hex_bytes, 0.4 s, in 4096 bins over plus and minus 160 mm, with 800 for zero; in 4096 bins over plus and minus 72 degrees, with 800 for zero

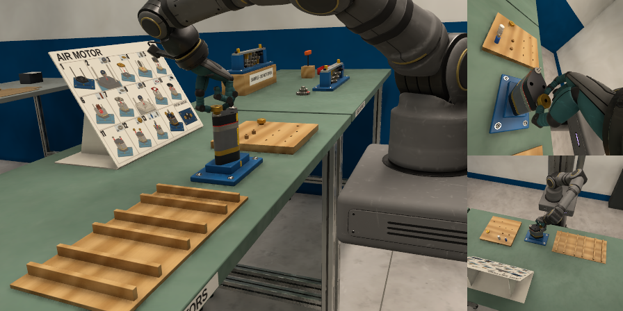R -41 174 873, 0 100 0, 86 0 51, 15, tips 14 19 91, 16 57 92, 6 37 53. Base. Camera 306, -2 29 96, 100 5 0

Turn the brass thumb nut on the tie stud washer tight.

80D8107EF7F47FE2E8C298027F28037F38228008007F3834800800800
